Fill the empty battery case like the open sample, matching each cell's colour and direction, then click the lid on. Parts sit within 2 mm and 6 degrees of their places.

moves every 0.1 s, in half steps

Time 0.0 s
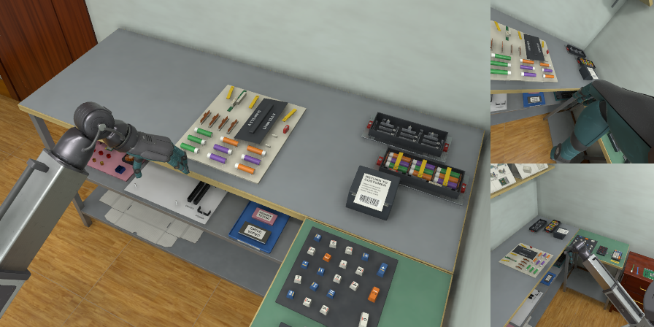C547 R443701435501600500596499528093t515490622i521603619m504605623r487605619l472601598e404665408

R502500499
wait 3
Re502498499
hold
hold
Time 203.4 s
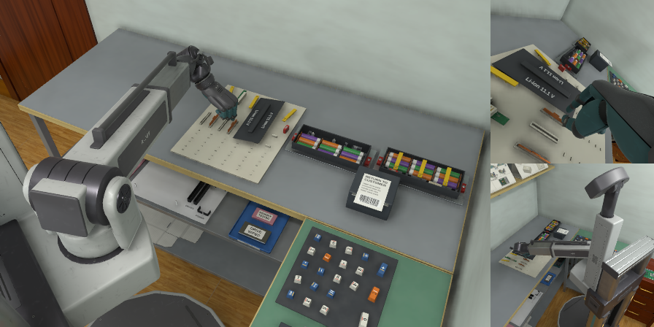C547 R480740527501600502589500454000t521540622i521563623m506536587r491531579l482532570e448685511

hold
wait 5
R507508504
R509516508
R512524511499500501500
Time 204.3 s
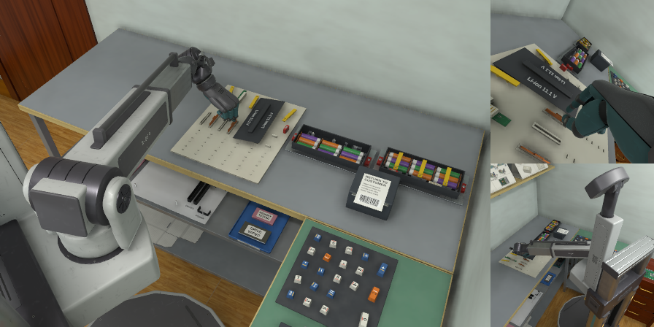C547 R481742528501600502589500454000t521541621i521563623m506536587r491531579l482532570e448687512

R510528509
R507526507
R504520501
R506512497
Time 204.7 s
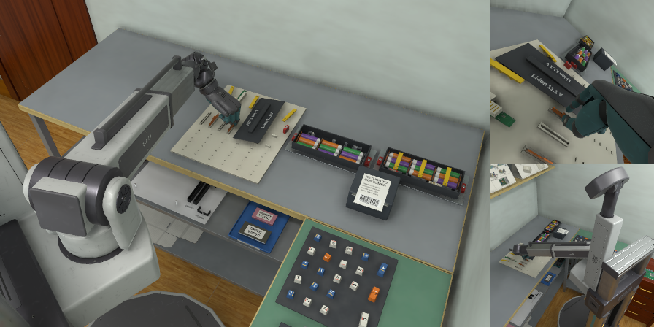C547 R482747529501600501589500454000t521541621i521563623m506536587r491531579l482532570e450691514

R507508498
hold
R503500500
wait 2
Ri500494499
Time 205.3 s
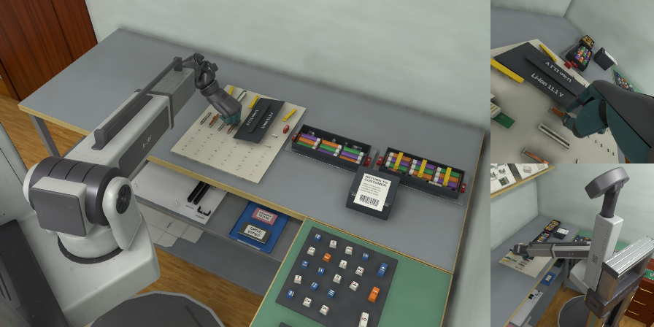C547 R483748529501600501589500454000t521541621i521563623m506536587r491531579l482532570e450692514

Ri500492498
hold
Ri500495498
Ri500492497
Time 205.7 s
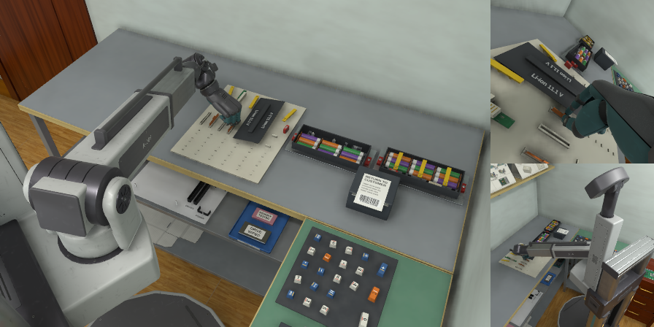C547 R482748529501600501589500454000t521541621i521556621m506536587r491531579l482532570e450692514

Rt500501500i499491497
Ri499492497
Rt500504500i499492497
Rt502506499
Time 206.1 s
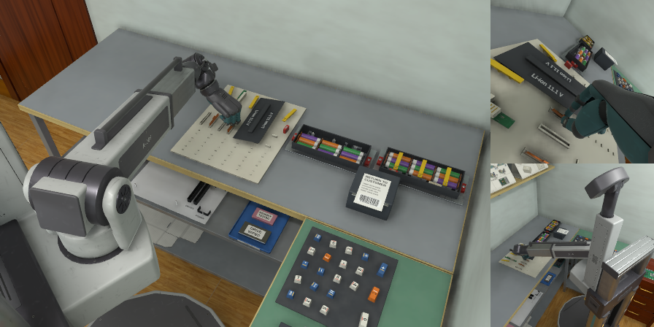C547 R483747529501600501589500454000t520538623i521552620m506536587r491531579l482532570e450692514

Rt502509497
hold
hold
R503496500
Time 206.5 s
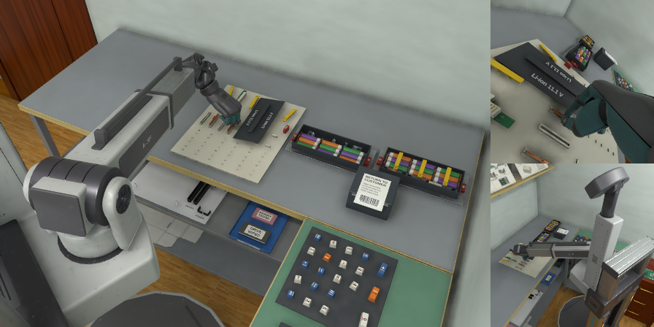C547 R482747529501600501589500454000t521539623i521552620m506536587r491531579l482532570e450692514

R504490498
R504478498
R508466497
R531456496500500503500
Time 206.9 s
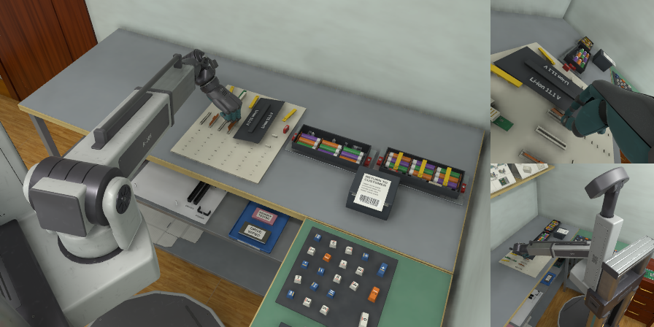C547 R483744529501600501589500454000t521539623i521552620m506536587r491531579l482532570e451688513

R559454494
R590460490499500504500
R608470485
R618482478497500503500
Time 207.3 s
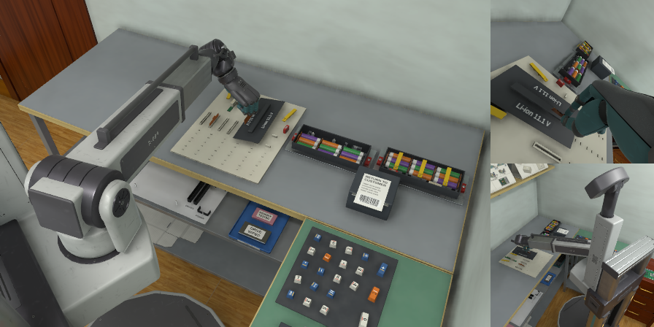C547 R497735527498600501589502454000t521539623i521552620m506536587r491531579l482532570e466681512

R620492472
R620498466500500503500
R620500461500500503500
R618500456499500501500
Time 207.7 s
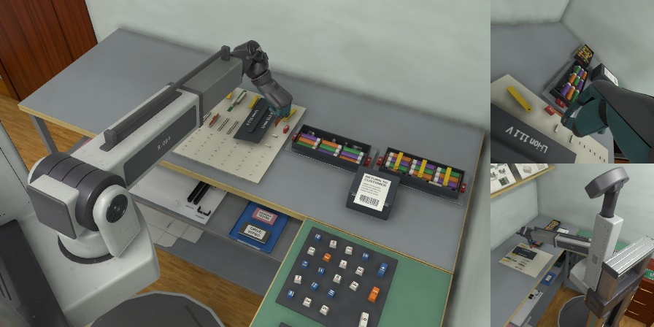C547 R521734521495600500589504454000t521539623i521552620m506536587r491531579l482532570e488680508

R617500452499500501500
R612500448499500501500
R609502443499500501500
R606508440500500503500
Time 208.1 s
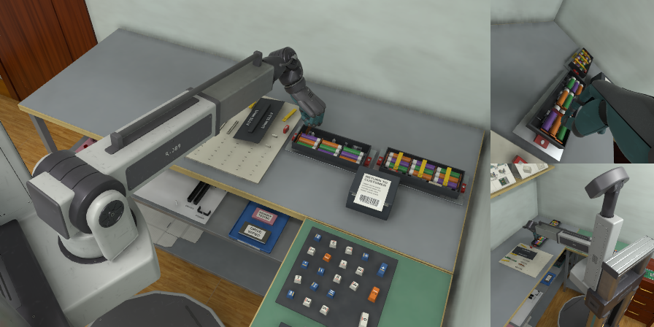C547 R548734509493600498589505454000t521539623i521552620m506536587r491531579l482532570e510680500

R600512437500500503500
R584516444499500501500
R567516453
R547514467
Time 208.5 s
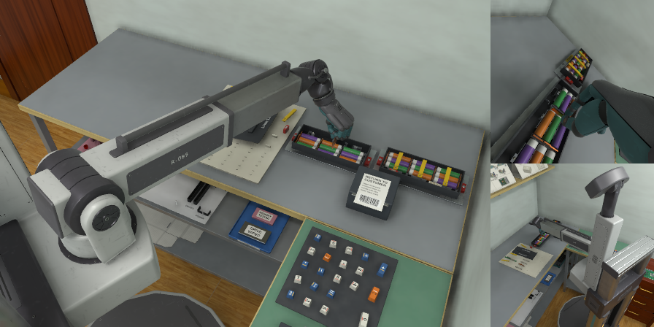C547 R566737497491600498589507454000t521539623i521552620m506536587r491531579l482532570e527682490

R530510476499500501500
R515506487
hold
hold
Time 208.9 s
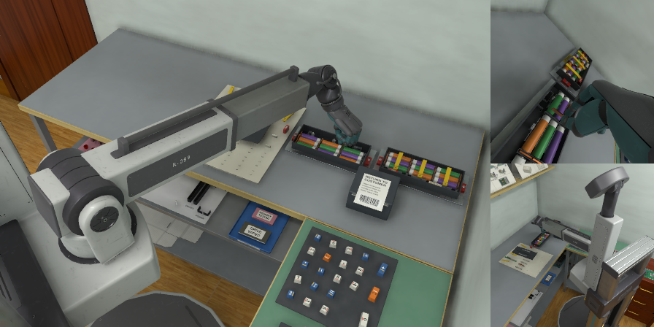C547 R570738494490599497589507454000t521539623i521552620m506536587r491531579l482532570e531683488

hold
hold
R503508500502500504500
R503516500505500510500
R503522497508500515500
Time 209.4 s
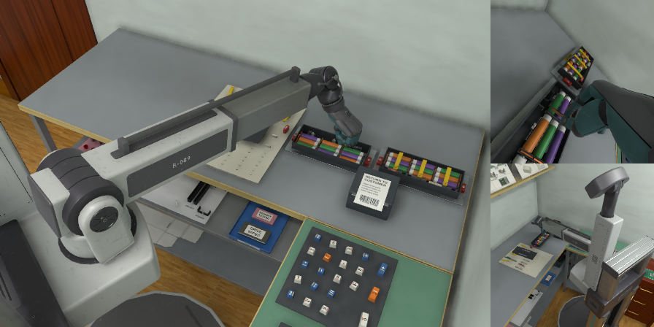C547 R570740494487599499588511454000t521539623i521552620m506536587r491531579l482532570e532684488

R503524497509500517500
R503522497508500512500
R501518499
R503512500500500503500
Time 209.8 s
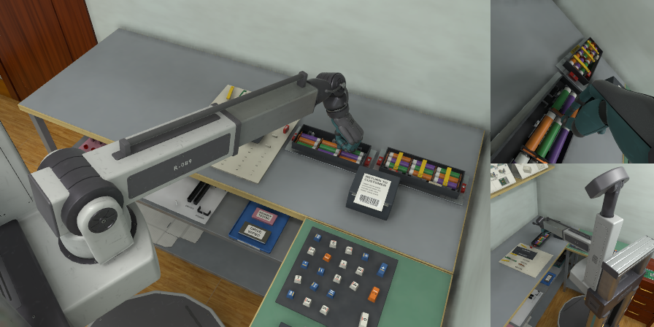C547 R570744494479598503587520455000t521539623i521552620m506536587r491531579l482532570e536686485

R503506503
R503502503
R501502501503500500500
hold
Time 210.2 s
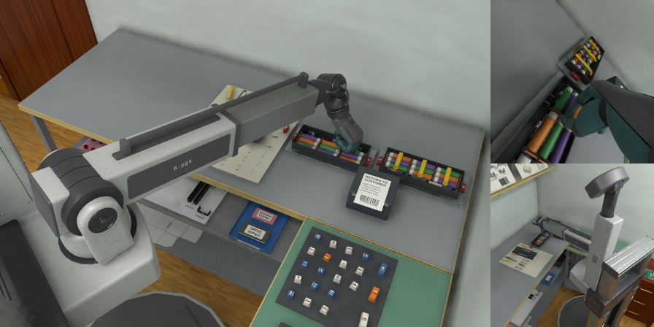C547 R570746495478598504587521455000t521539623i521552620m506536587r491531579l482532570e537687486

R501502499504500498500
hold
R500502497503500497500
hold
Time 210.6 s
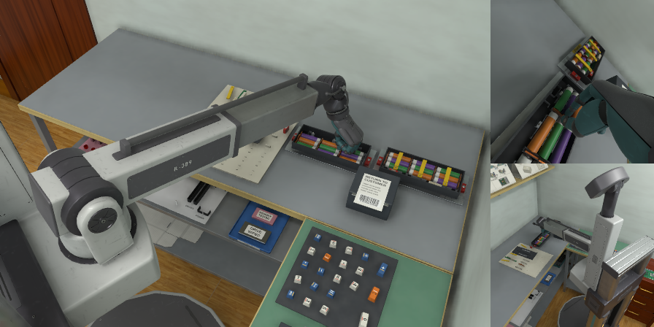C547 R570746494480598506587521456000t521539623i521552620m506536587r491531579l482532570e536687484

R501502499503500500500
R501500499503500500500
hold
R500500500t499503498
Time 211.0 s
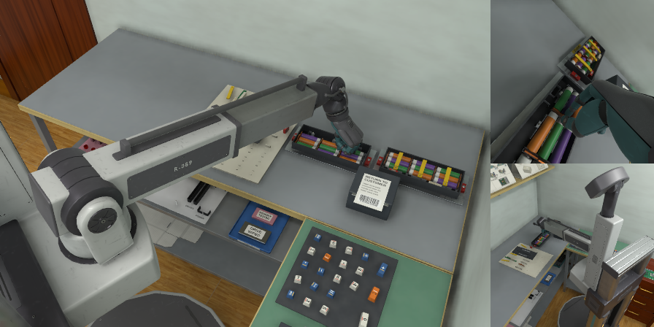C547 R570746494480598507587521456000t521539623i521552620m506536587r491531579l482532570e536687484

Rt499505497
Rt499507495
Rt500510495
Rt501504497i500509503
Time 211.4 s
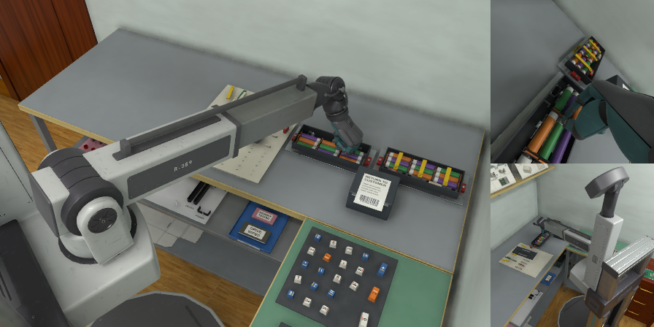C547 R570746494480598507587521456000t520538621i521551620m506536587r491531579l482532570e535688484

Rt502502498
Rt501500499i499509502
Rt501496502
Rt499496503i499504501
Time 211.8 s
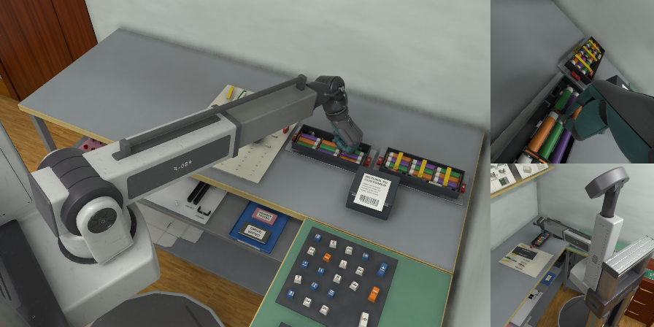C547 R570746495480598507587521456000t522539620i520556621m506536587r491531579l482532570e535687484

Ri501504501
Ri502504501
hold
Ri502504501
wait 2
R503496500i500504501
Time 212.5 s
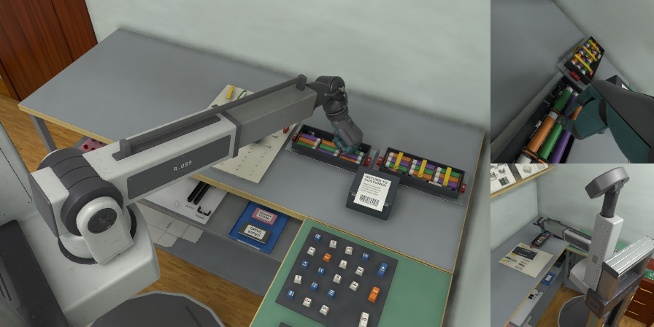C547 R570746494480598507587521456000t521536623i522556621m506536587r491531579l482532570e535687484

R501486499i499504501
R494474495i499504501
R487466491i499504501
R484470491i500502501
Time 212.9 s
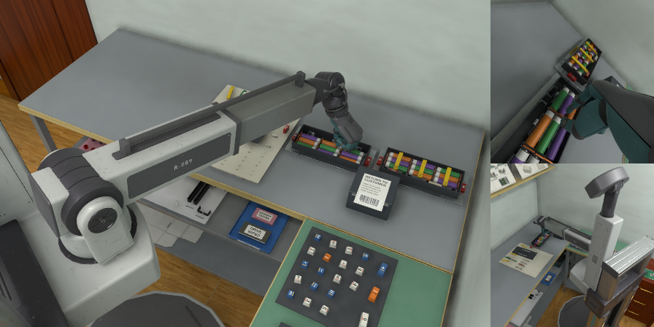C547 R569742494480598507587521456000t521536623i521561623m506536587r491531579l482532570e534683483

R488480492
R494490495
hold
hold
hold
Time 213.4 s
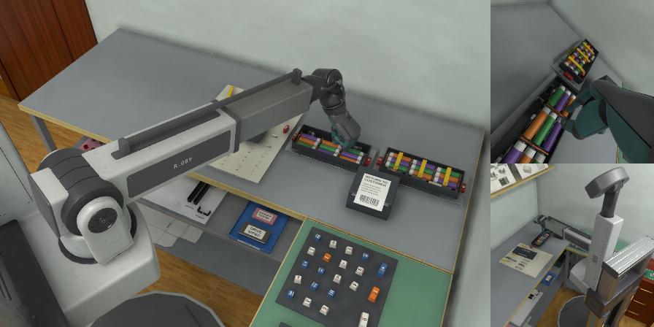C547 R567738492480598507587521456000t521536623i521563623m506536587r491531579l482532570e532681481

R492496509
R481490521499500499500
R466486534
R450484546500502497500
